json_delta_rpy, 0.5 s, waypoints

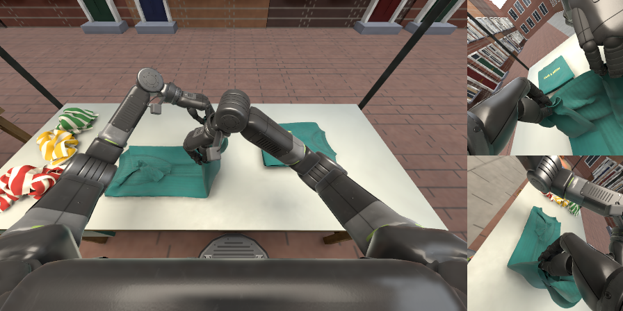R 347 102 1017, -1 -3 -100, 20 98 -3, 0, tips 13 41 125, 22 52 126, 4 53 126, -13 47 122, -28 49 110. L 522 103 1017, 4 -24 -97, -13 96 -25, 0, tips 15 -38 125, 22 -52 126, 4 -51 125, -13 -47 122, -28 -49 110. Base. Head 0 54. Camera 70 1 1434, 58 0 -81, 0 -100 0

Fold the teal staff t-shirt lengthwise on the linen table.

{"right": {"position": {"x": 0.0, "y": 56.3, "z": 37.2}, "rotation": {"roll": 0.8, "pitch": -0.1, "yaw": -1.9}, "thumb": {"thumb_x": 5.5, "thumb_y": 35.2, "thumb_z": -17.0}, "index": {"index_x": -3.4, "index_y": -19.8, "index_z": -9.4}, "middle": {"middle_x": 1.1, "middle_y": -10.8, "middle_z": -5.5}, "ring": {"ring_x": 0.0, "ring_y": -0.1, "ring_z": 0.0}, "little": {"little_x": -0.1, "little_y": 0.8, "little_z": 0.0}}, "left": {"position": {"x": 0.3, "y": 56.0, "z": 36.4}, "rotation": {"roll": -3.2, "pitch": -0.4, "yaw": 1.2}, "thumb": {"thumb_x": 4.4, "thumb_y": -35.1, "thumb_z": -16.7}, "index": {"index_x": -3.0, "index_y": 20.5, "index_z": -9.7}, "middle": {"middle_x": 0.9, "middle_y": 9.0, "middle_z": -4.9}, "ring": {"ring_x": 0.1, "ring_y": -0.5, "ring_z": -0.1}, "little": {"little_x": 0.1, "little_y": -0.4, "little_z": 0.0}}, "base": {"forward": -0.1, "left": 0.1, "turn_left": 0.0}, "head": {"pan": -0.1, "tilt": 0.0}}
